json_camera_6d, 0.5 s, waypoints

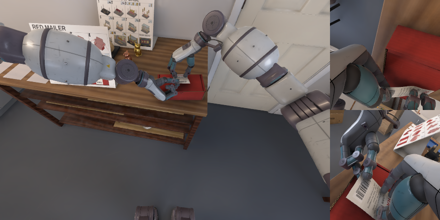R 81 -185 671, 0 58 81, -100 0 0, 30, tips 21 33 153, 30 83 155, 6 84 154. L 55 -127 625, 83 -40 40, -27 -90 -35, 0, tips 21 -48 153, 25 -65 154, 9 -55 85. Base. Camera 1346, 0 -54 -84
{"right": {"position": [0.081, -0.185, 0.671], "rotation": [-0.005, 0.815, -0.580, -1.000, -0.003, 0.004], "gripper": 0.030, "thumb": [0.021, 0.033, 0.153], "index": [0.030, 0.083, 0.155], "middle": [0.006, 0.084, 0.154]}, "left": {"position": [0.055, -0.127, 0.625], "rotation": [-0.495, -0.184, 0.849, -0.268, -0.898, -0.351], "gripper": 0.000, "thumb": [0.021, -0.048, 0.153], "index": [0.025, -0.065, 0.154], "middle": [0.009, -0.055, 0.085]}, "base": [0.000, 0.000, 0.000]}

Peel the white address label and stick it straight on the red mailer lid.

{"right": {"position": [0.080, -0.180, 0.679], "rotation": [-0.005, 0.815, -0.579, -1.000, -0.004, 0.003], "gripper": 0.030, "thumb": [0.021, 0.033, 0.153], "index": [0.030, 0.083, 0.155], "middle": [0.005, 0.084, 0.155]}, "left": {"position": [0.055, -0.127, 0.625], "rotation": [-0.496, -0.184, 0.849, -0.267, -0.898, -0.351], "gripper": 0.000, "thumb": [0.022, -0.051, 0.152], "index": [0.025, -0.062, 0.153], "middle": [0.009, -0.055, 0.085]}, "base": [0.000, 0.000, 0.000]}
